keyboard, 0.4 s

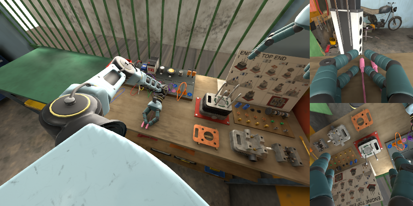R 353 171 272, 0 100 0, -74 0 68, 112, tips 19 -66 131, 19 66 131, -19 66 131, -19 -66 131. L -37 550 265, -37 24 -90, -93 -1 38, 10, tips 18 13 131, 19 -13 131, -19 -13 131, -19 13 131. Base. Head 43 54. Camera 1397, 0 81 59, 100 0 0

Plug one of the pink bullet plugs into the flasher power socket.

L> f1 x9 thumb 0 -7 1 index 0 8 0 middle 0 6 0 ring 0 -5 0
